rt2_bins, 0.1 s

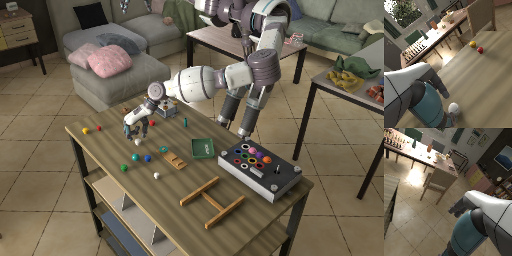R 419 -459 1312, -1 0 -100, 90 -44 -1, 119, tips 21 -14 152, 30 130 154, 6 130 155. L 827 113 951, 0 -1 -100, -96 29 0, 22, tips 21 -29 153, 22 -88 155, 9 -54 93. Base. Camera 1390 1165 1862, -52 -61 -60, -76 65 0

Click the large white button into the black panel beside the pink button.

0 128 128 128 128 128 128 0 128 128 128 128 128 128 128 128 128 128 128 127 129 127 128 208 128 128 128 128 128 128 128 128 128 128 128 128
